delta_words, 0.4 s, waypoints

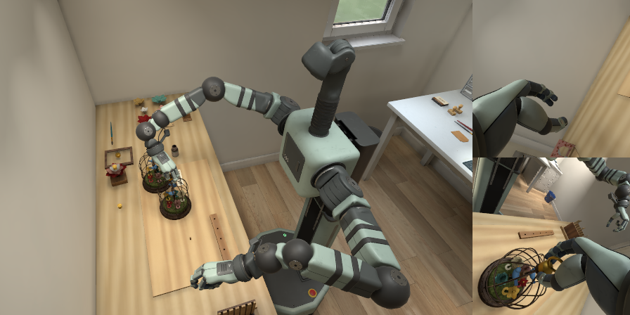R -221 905 778, 0 100 0, 71 0 -70, 26, tips 13 22 104, 19 60 105, 5 61 104, -8 34 55. L -53 810 326, -39 91 -15, 92 40 1, 32, tips 12 -17 104, 20 -62 105, 6 -62 105, -8 -33 55. Base. Camera 1113, 3 71 70, 100 -4 0

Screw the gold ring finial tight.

R right 0 close 15t501513497i500493499m500493499r500500499 L open 1t500500500i500500500m500500500r500500500
